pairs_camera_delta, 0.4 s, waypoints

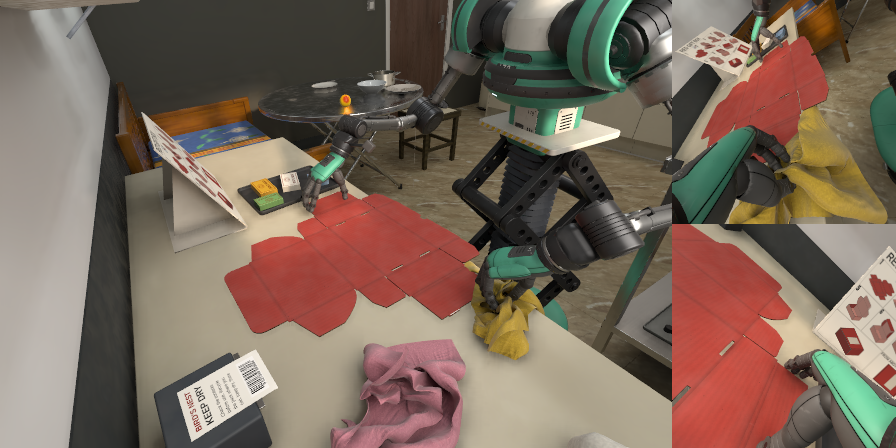R -23 -65 999, 6 85 53, -85 32 -42, 96, tips 16 -10 123, 21 106 124, 4 107 125, -13 107 122, -28 104 102. L 306 132 635, 7 83 55, 77 30 -56, 14, tips 15 -36 125, 21 -72 126, 4 -58 125, -12 -48 122, -28 -49 109. Base. Camera 1298, -8 -84 -54

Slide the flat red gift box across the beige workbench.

R: position x=-1 y=+2 z=+1 rotation rx=+0.1 ry=-0.3 rz=+0.0 thumb thumb_x=-3 thumb_y=+3 thumb_z=+0 index index_x=+0 index_y=+0 index_z=+0 middle middle_x=+0 middle_y=+0 middle_z=+0 ring ring_x=+0 ring_y=+0 ring_z=+0 | L: position x=+1 y=+3 z=+0 rotation rx=-0.2 ry=-0.2 rz=-0.5 grip=-14 thumb thumb_x=+0 thumb_y=-10 thumb_z=+0 index index_x=+0 index_y=+2 index_z=-1 middle middle_x=+0 middle_y=+9 middle_z=+0 ring ring_x=+0 ring_y=+0 ring_z=+0 little little_x=+0 little_y=+0 little_z=+0 | base forward=+0 left=+0 turn_left=+0.0
